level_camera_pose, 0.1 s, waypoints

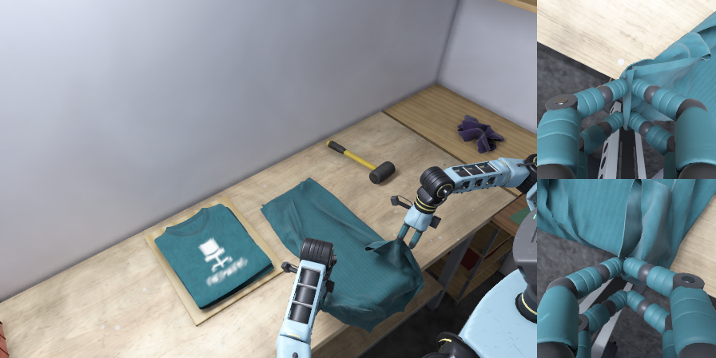R 359 1000 721, -22 96 -16, 52 25 81, 0, tips 18 -9 129, 19 5 128, -19 5 128, -19 -5 128. L 73 1009 542, 0 100 0, 47 0 88, 0, tips 18 10 129, 19 -5 127, -19 -8 128, -19 7 128. Base. Camera 2049, -3 71 71, 100 5 0
R590750430478596484552525581000t500500500i500500500m500500500r500500500 L518752386500600500547500588000t500500500i500500500m500500500r500500500 B500500500

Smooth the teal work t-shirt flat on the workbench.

R582756423475595483538526589001t500519489i500475484m500474482r500526482 L518752385500600500547500588000t500481490i500524485m500526484r500474484
